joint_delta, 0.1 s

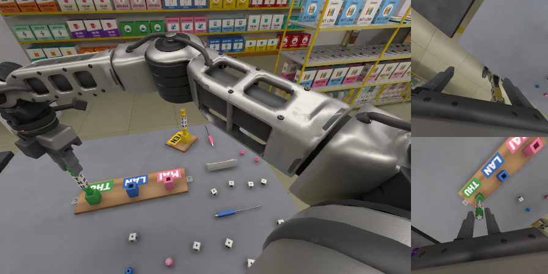R joints 97 -1 -103 54 -76 84 112, 528 27 168, 0 0 -100, -84 -54 0, 25. L joints 99 78 -92 110 -86 95 -147, 385 371 202, 0 0 -100, 0 -100 0, 110. Torso joints 468. Base. Camera 106 -53 500, 59 -48 -65, -63 -78 0

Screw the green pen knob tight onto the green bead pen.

R492501515498484508221500
